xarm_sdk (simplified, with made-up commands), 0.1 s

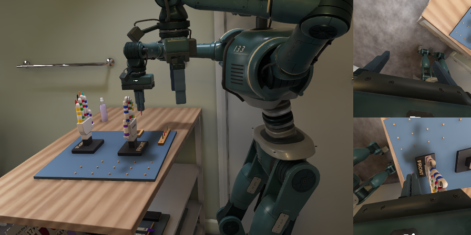R 458 -75 209, 0 0 -100, 96 -26 0, 1. L 352 386 373, 0 0 -100, 0 -100 0, 110. Base. Camera 409 1105 552, -7 -95 -32, -99 9 -7
right.set_servo_cartesian([457.5, -75.2, 209.1, -179.8, 0.2, 74.7])
right.set_gripper_position(7)
left.set_servo_cartesian([352.3, 386.0, 372.8, -180.0, 0.0, 0.1])
left.set_gripper_position(850)
base.move(0.0, 0.0, 0.0)

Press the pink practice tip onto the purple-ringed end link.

right.set_servo_cartesian([496.5, -78.2, 222.1, -180.1, -0.2, 75.2])
right.set_gripper_position(0)
left.set_servo_cartesian([352.3, 385.8, 372.9, -180.0, 0.0, 0.1])
base.move(0.1, 0.0, 0.0)
